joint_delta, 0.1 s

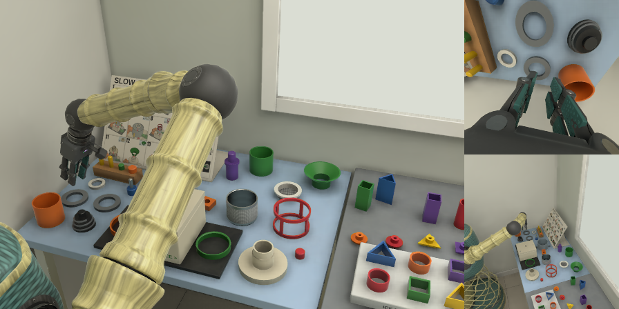R joints 120 8 61 97 -58 -44 -5, 689 247 120, 7 36 -93, -98 19 0, 28. Torso joints 505. Base. Camera -293 -594 926, 80 28 -53, 32 -95 -1

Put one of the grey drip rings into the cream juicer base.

R443503525469501496385494 B500500500
